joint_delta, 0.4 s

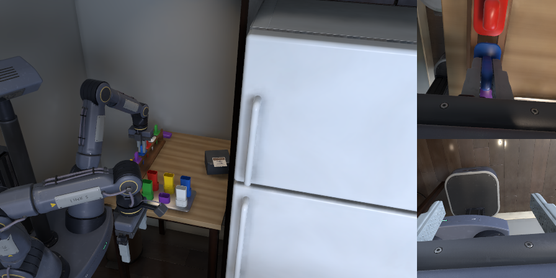R joints -10 14 19 79 -22 97 28, 418 -155 332, 0 0 -100, 0 -100 0, 110. L joints 53 4 -24 104 -4 53 14, 138 576 104, -1 0 -100, 100 -1 -1, 12. Torso joints 494. Base. Camera 743 -785 1114, -17 82 -54, 98 22 3

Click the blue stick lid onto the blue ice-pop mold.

L492476503484487539511495 B500500500
